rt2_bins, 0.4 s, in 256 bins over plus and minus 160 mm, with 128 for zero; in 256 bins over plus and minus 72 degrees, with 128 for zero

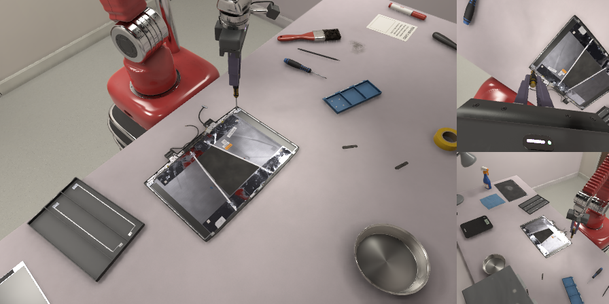R 340 62 135, -4 -2 -100, 51 -86 0, 17. Camera 797 -412 720, -43 39 -82, 74 67 -6

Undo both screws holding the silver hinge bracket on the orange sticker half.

0 129 127 128 128 128 201 239
